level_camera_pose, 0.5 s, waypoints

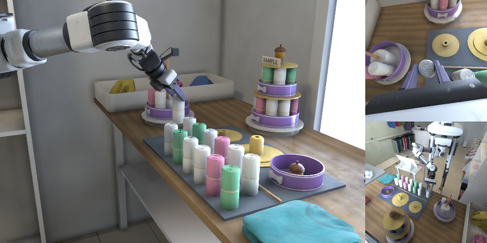R -14 293 1188, 52 75 41, 62 -1 -79, 40. Base. Camera 449, 0 31 95, 100 0 0
R497573547552575541562499421040 B500500500

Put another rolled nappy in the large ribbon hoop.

R489552583564575516526499403030
